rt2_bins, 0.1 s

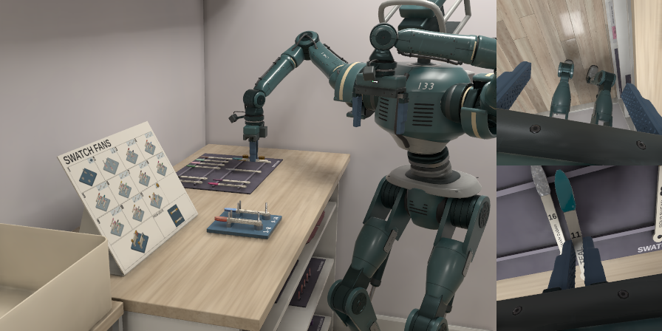R 200 -534 858, 0 -1 -100, -89 -46 0, 11. L 459 122 1106, 0 0 -100, 0 -100 0, 110. Base. Camera 1706 893 1399, -69 -67 -26, -70 72 0

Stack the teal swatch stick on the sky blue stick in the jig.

0 142 141 129 128 128 128 255 128 128 128 128 128 128 0 128 128 128
